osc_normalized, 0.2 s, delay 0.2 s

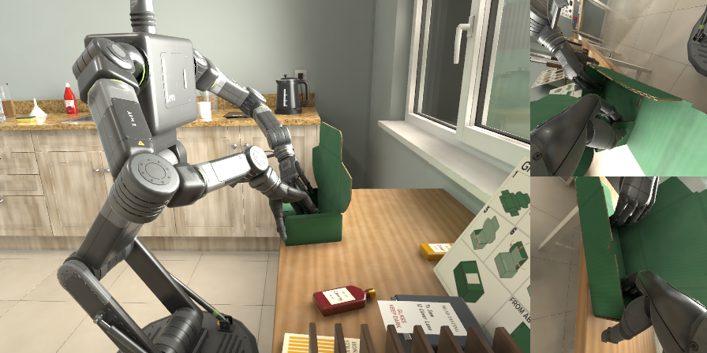R 404 -84 801, 32 -24 -92, 52 85 -4, 86, tips 14 -3 125, 21 98 126, 4 98 125, -13 99 122, -28 98 106. L 392 146 799, 52 6 -86, -1 100 6, 0, tips 16 -41 124, 21 -54 125, 8 -51 125, -12 -48 120, -28 -50 110. Base. Camera 524 -955 1216, -21 93 -29, 98 21 -3

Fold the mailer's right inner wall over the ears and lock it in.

[0.025, -0.018, -0.001, 0.040, 0.072, 0.157, -0.82, 0.000, 0.000, 0.000, 0.000, 0.000, 0.000, 0.000, 0.000, 0.000, 0.007, -0.005, -0.006, 0.000, 0.000, 0.000, 0.000, 0.000, 0.000, 0.000, 0.000, 0.000, 1.00, 0.000, 0.000, 0.000, 0.000, 0.000, 0.000, 0.000, 0.000, 0.000, 0.000, 0.000, 0.000, 0.000, 0.000, 0.000, 0.000, 0.000, 0.000]
